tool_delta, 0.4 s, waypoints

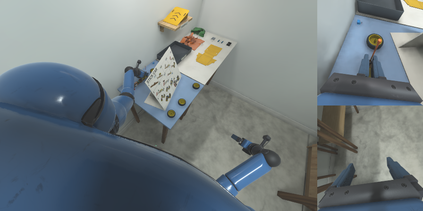R 558 740 158, 17 83 53, 86 14 -49, 94. L -118 719 777, 49 65 59, 77 0 -63, 12. Base. Camera 1556, 0 86 51, 100 0 0

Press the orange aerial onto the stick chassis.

R500500500 L495500504500500500489 B500500500
